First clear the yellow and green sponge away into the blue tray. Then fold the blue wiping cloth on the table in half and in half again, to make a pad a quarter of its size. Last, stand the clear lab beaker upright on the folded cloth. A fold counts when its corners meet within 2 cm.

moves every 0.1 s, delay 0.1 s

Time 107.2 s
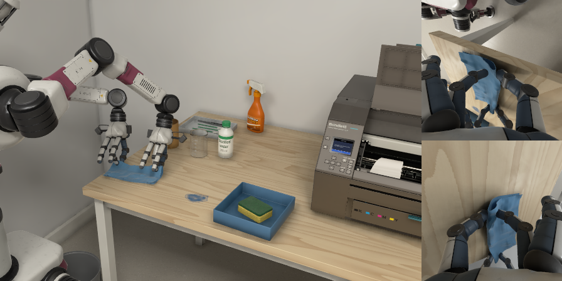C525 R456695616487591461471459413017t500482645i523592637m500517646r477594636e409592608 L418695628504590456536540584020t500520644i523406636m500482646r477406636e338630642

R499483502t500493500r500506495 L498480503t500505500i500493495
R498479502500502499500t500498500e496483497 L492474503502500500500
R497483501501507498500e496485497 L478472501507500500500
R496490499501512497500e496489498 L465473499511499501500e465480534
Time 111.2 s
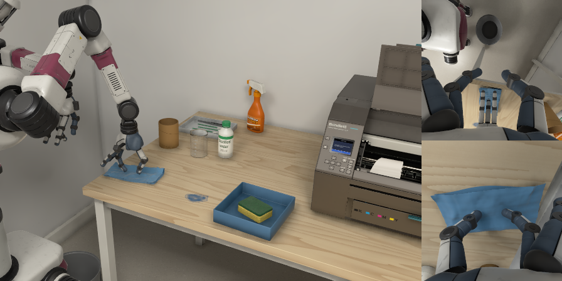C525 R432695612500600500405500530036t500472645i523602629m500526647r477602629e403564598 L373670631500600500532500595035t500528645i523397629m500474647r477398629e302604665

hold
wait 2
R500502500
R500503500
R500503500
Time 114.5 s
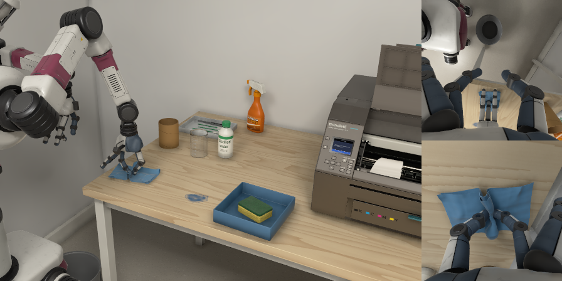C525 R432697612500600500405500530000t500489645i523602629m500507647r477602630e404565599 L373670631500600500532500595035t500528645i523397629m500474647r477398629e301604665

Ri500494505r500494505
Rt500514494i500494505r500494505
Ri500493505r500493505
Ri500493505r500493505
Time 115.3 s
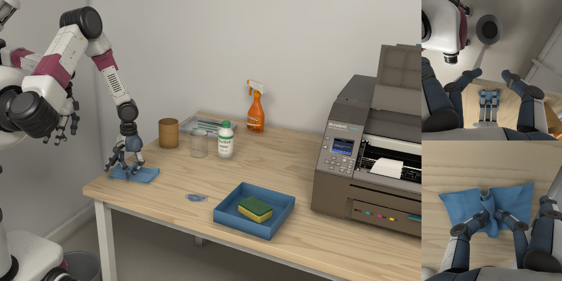C525 R432696612500600500405500530000t500490645i523587641m500507647r477588640e403565598 L373670632500600500532500595035t500528645i523397629m500474647r477398629e301604665

R488470504501499503500i500498501r500498501
R485470505501499504500i500498501r500499500e482480488
R482471507501500504500e488478484
R480472507501500504500i500499500r500498501e489479483
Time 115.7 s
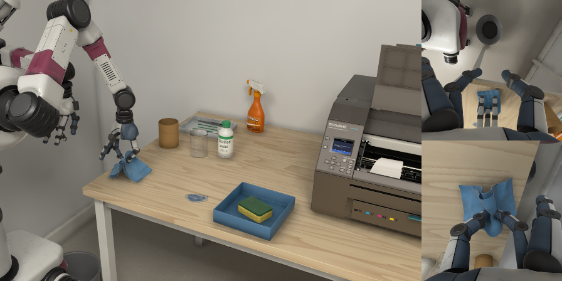C525 R426684614495600502404495529000t500490645i523583643m500508647r477586642e396556594 L373670631500600500532500595035t500528645i523397629m500474647r477398629e302604665

R482477506501500503500r500495502e493482484
R486483505500500502500i500498501r500495503e495487488
R492490504500500502500i500497501r500496502e496492493
R497495502r500496502
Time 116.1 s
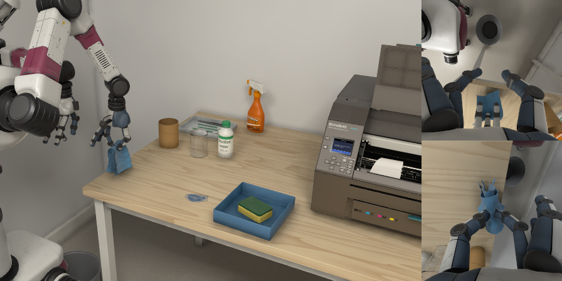C525 R419674616491600503405491529000t500490645i523582643m500508647r477582643e392548587 L373670631500600500532500595035t500528645i523397629m500474647r477398629e301604665

Rr500498501
R500501500i500498501r500498501
Rr500498500
hold
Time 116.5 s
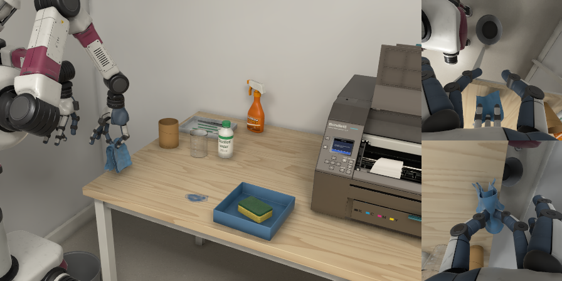C525 R418672617490599503405490529000t500490645i523579645m500508647r477580645e392547586 L373670631500600500532500595035t500528645i523397629m500474647r477398629e302604665

R500500500r500499500
hold
hold
R505503499501500501500
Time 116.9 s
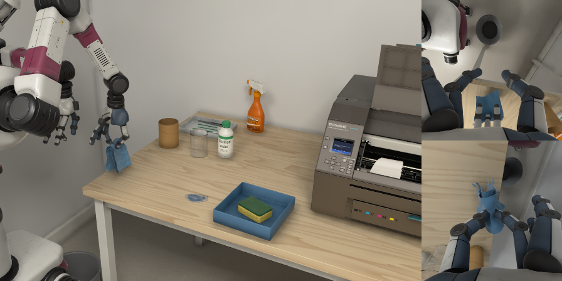C525 R418672617490599503405490529000t500490645i523577645m500508647r477578645e392547586 L373670631500600500532500595035t500528645i523397629m500474647r477398629e301604665

R510507497501500503500
R518511493501500505500
R524513491502500506500
R527514490503500506500
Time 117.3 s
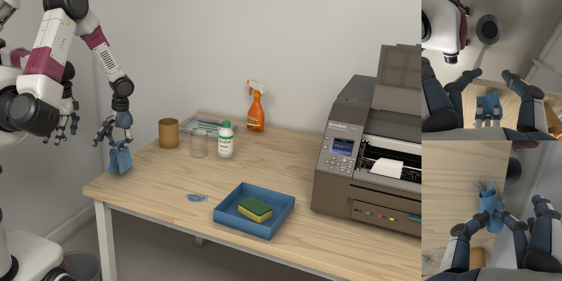C525 R422675615486599504405486529000t500490645i523577645m500508647r477578645e400549586 L373670631500600500532500595035t500528645i523397629m500474647r477398629e301604665

R528514490503500506500e546512491
R528513490502500507500e543513490
R529512490502500507500e540516490
R529513490502500506500e535518492
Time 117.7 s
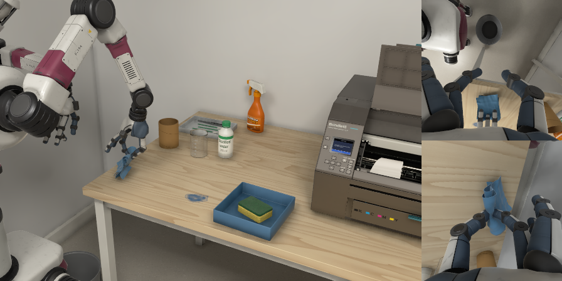C525 R433681612476597507407475528000t500490645i523577645m500508647r477578645e419554584 L373670631500600500532500595035t500528645i523397629m500474647r477398629e301604665

R527514490502500506500e529520496
R526514491503500507500e527520496
R526515491503500507500e529523493
R526517491502500506500e529525492
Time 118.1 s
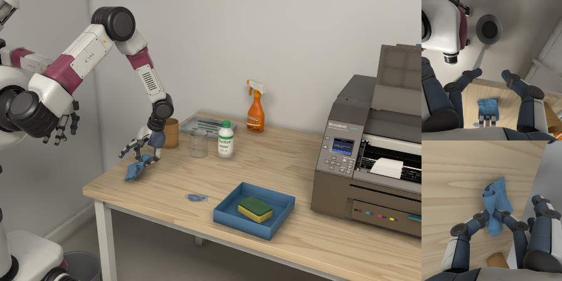C525 R445686608466593510410464527000t500490645i523577645m500508647r477578645e433562582 L373670631500600500532500595035t500528645i523397629m500474647r477398629e301604665

R524517492502500506500
R520513493502501505500
R517510493502501504500
R514508495502500503500
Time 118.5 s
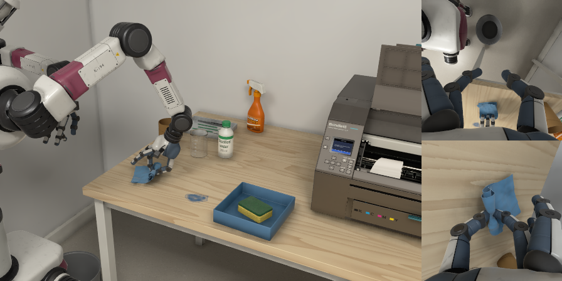C525 R455693605457590513414455526000t500490645i523577645m500508647r477578645e444572579 L373670631500600500532500595035t500528645i523397629m500474647r477398629e301604665

R511507497501500502500
Re502506502
R501501500
R500500500
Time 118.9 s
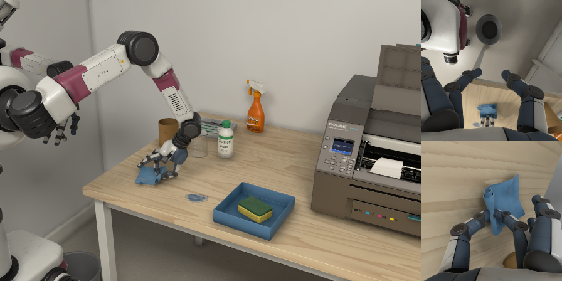C525 R460696604454588514416452526000t500490645i523577645m500508647r477578645e448577577 L373670631500600500532500595035t500528645i523397629m500474647r477398629e301604665

hold
Rt500513494i500501500
R501500500t500505497i500507497m500488493r500506497
R503499499t500491499i500514492m500506498r500514492
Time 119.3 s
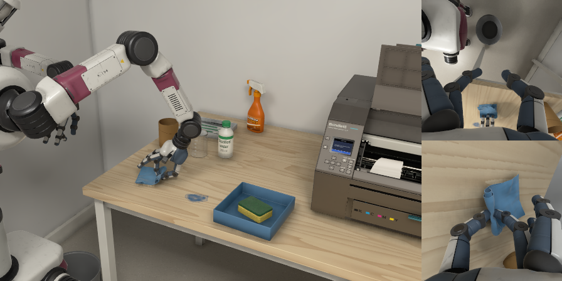C525 R460696604454588514416452526000t500490645i523578645m500508647r477578645e448577578 L373670631500600500532500595035t500528645i523397629m500474647r477398629e302604665

R504499499t500481500i500520487m500519499r500519489
R504498499t500479500i500518488m500522500r500515490
R504494499t500484501i500513490m500517501r500511492
R504489498t500489501r500508494
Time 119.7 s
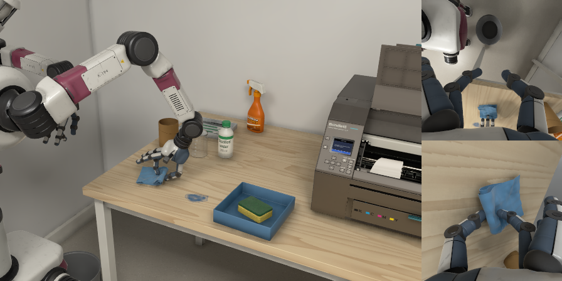C525 R461695603454588514416452526024t500479644i523596634m500521646r477595635e448577577 L373670631500600500532500595035t500528645i523397629m500474647r477398629e302604665

R503482499m500502500
R501476500499500498500t500499500i500504497
R498476501497500492500
R496479501495500487500t500501500i500503497
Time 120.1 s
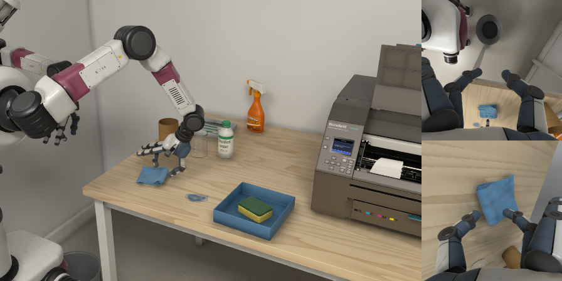C525 R463688603455588514415453526041t500469645i523600631m500528646r477603629e446572577 L373670631500600500532500595035t500528645i523397629m500474647r477398629e302604665

R495480502494499485500i500501499
R496482502495500486500
R497487501496500489500e475483507
R498492500497500493500e484490504
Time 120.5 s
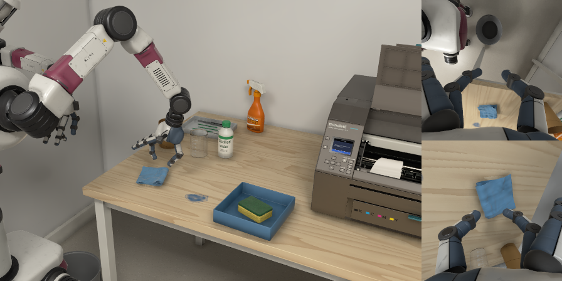C525 R461679603474596508408473528041t500470645i523603629m500528646r477603629e431560581 L373670631500600500532500595035t500528645i523397629m500474647r477398629e302604665

R499496500e490496504
Re497500502
hold
hold
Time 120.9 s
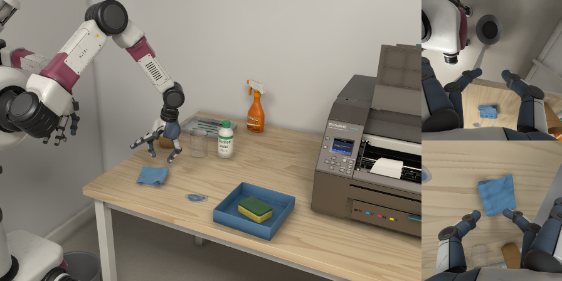C525 R461677604481598506406480529040t500470645i523603629m500528646r477603629e427557582 L373670632500600500532500595035t500528645i523397629m500474647r477398629e302605665

hold
hold
R500502501
hold
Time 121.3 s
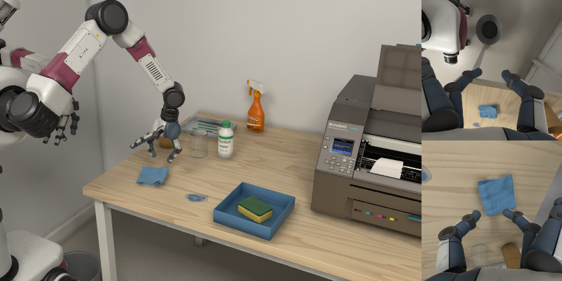C525 R461677604481598506406480529040t500470645i523603629m500528646r477603629e427557582 L373670632500600500532500595035t500528645i523397629m500474647r477398629e301604665

hold
hold
hold
Rt500494502i500496503m500506502r500496503
Rt500480505i500487510m500521504r500487510
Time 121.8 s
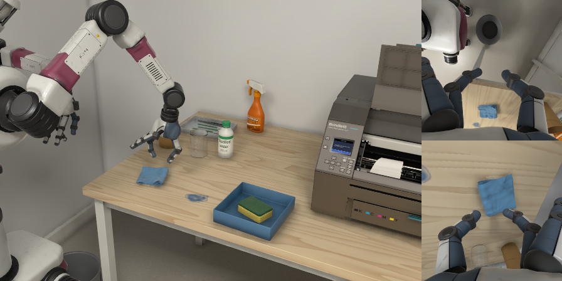C525 R461678604480598506406480529041t500470645i523603629m500528646r477603629e427558582 L373670631500600500532500595035t500528645i523397629m500474647r477398629e302604665

Rt500464502i500479514m500531502r500480513
Rt500460498i500476514m500538498r500477513
Rm500528496r500482509
Ri500490505
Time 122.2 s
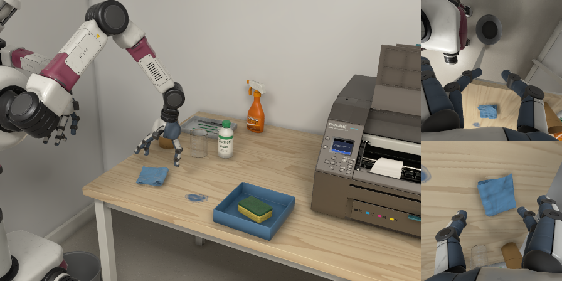C525 R461678604480598506406480529109t500436648i523581643m500563649r477581643e427558582 L373670631500600500532500595035t500528645i523397629m500474647r477398629e302604665

hold
Rt500496499i500498501r500498501
R500500501t500502499i500495500m500496500r500494501
R503499506500501499500t500511499i500487500m500488500r500487500
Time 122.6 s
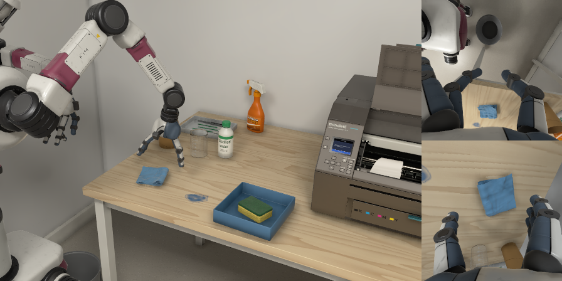C525 R461678604480598506406480529126t500425645i523574647m500573646r477574646e427558582 L373670631500600500532500595035t500528645i523397629m500474647r477398629e302604665

R508498512500503498500m500488500r500487500
R515495523500506496500t500510500i500489500m500489500r500489500
R522493533500510495500t500507500i500496500m500496500r500495500
R526492541501512494500t500506500i500495500m500496500r500495500e494514517
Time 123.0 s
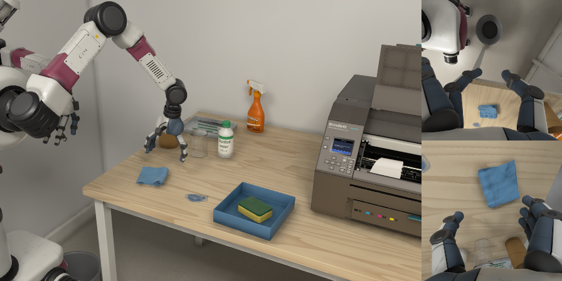C525 R465676611485599507408483535104t500437645i523560647m500559647r477560647e425559585 L373670631500600500532500595035t500528645i523397629m500474647r477398629e302604665

R528491544501512493500t500499500i500499500m500499500r500499500e495518517
R529490545501512493500t500504502i500494501m500494501r500494501e495521518
R529490545501512493500t500501499i500498500m500498500r500499500e497525518
R529492546501513493500t500504500i500498500m500498500r500497500e500529517
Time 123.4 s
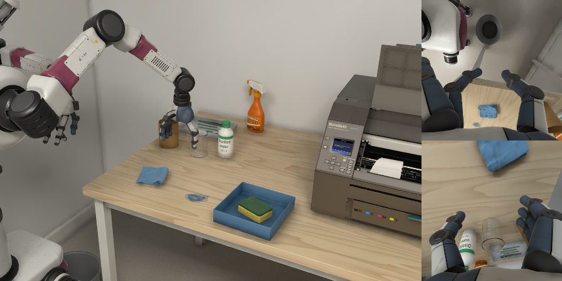C525 R477672630495599510414491551098t500440646i523557647m500556647r477556647e422567593 L373670631500600500532500595035t500528645i523397629m500474647r477398629e301604665

R530492546501513493500t500512500i500494500m500494500r500494500
R528491542501512493500t500501500i500499500m500499500r500499500
R525491538501510494500t500499499i500501500m500502500r500502500
R518494528501508496500
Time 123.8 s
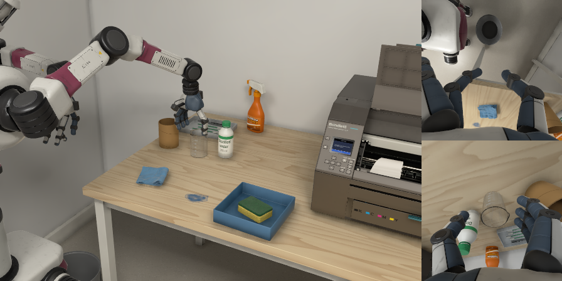C525 R488668649506599510424498565088t500446646i523553647m500553647r477552647e423581600 L373670631500600500532500595035t500528645i523397629m500474647r477398629e301604665

R512498517501505497500t500497499
R506499508
hold
hold
